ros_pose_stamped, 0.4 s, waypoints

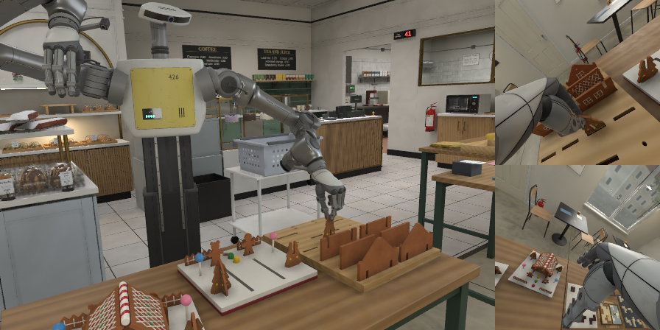R 603 -199 1323, 0 0 -100, 100 0 0, 104, tips 9 -10 133, 25 112 135, 7 113 135, -11 113 131. L 478 483 914, 4 2 -100, -93 -37 -5, 0, tips 17 -42 134, 18 -60 135, 7 -48 71, -11 -45 62. Base. Camera 1492 -14 1298, -96 22 -19, 23 97 -4
right_pose: {position: {x: 0.6027, y: -0.1992, z: 1.3229}, orientation: {x: -0.707, y: -0.707, z: 0.001, w: 0.000}}
right_gripper: {position: 0.1037}
right_thumb: {thumb_x: 0.0088, thumb_y: -0.0100, thumb_z: 0.1331}
right_index: {index_x: 0.0249, index_y: 0.1122, index_z: 0.1349}
right_middle: {middle_x: 0.0065, middle_y: 0.1127, middle_z: 0.1353}
right_ring: {ring_x: -0.0114, ring_y: 0.1131, ring_z: 0.1313}
left_pose: {position: {x: 0.4784, y: 0.4830, z: 0.9137}, orientation: {x: -0.828, y: 0.561, z: -0.011, w: 0.022}}
left_gripper: {position: 0.0000}
left_thumb: {thumb_x: 0.0171, thumb_y: -0.0416, thumb_z: 0.1336}
left_index: {index_x: 0.0177, index_y: -0.0597, index_z: 0.1349}
left_middle: {middle_x: 0.0073, middle_y: -0.0478, middle_z: 0.0706}
left_ring: {ring_x: -0.0109, ring_y: -0.0454, ring_z: 0.0621}
base: {forward: 0.0000, left: 0.0000, turn_left: 0.000}

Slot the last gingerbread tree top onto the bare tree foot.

right_pose: {position: {x: 0.6025, y: -0.1992, z: 1.3230}, orientation: {x: -0.707, y: -0.707, z: 0.001, w: 0.000}}
left_pose: {position: {x: 0.5038, y: 0.4468, z: 0.9766}, orientation: {x: -0.704, y: 0.710, z: -0.015, w: 0.020}}
left_thumb: {thumb_x: 0.0174, thumb_y: -0.0468, thumb_z: 0.1320}
left_index: {index_x: 0.0181, index_y: -0.0543, index_z: 0.1335}
left_middle: {middle_x: 0.0073, middle_y: -0.0476, middle_z: 0.0705}
left_ring: {ring_x: -0.0109, ring_y: -0.0453, ring_z: 0.0621}
base: {forward: 0.0000, left: -0.0001, turn_left: 0.000}
